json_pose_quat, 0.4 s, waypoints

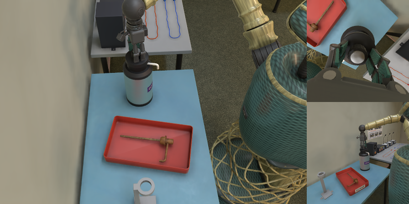R 665 -238 315, -1 -1 -100, 30 -95 1, 65. Camera 631 687 1198, -2 -59 -81, -100 4 0
{"arm": {"position": [0.665, -0.238, 0.315], "rotation": [0.005, 0.989, 0.151, -0.004], "gripper": 0.065}}

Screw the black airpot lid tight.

{"arm": {"position": [0.667, -0.237, 0.315], "rotation": [0.005, 0.988, 0.154, -0.004], "gripper": 0.025}}
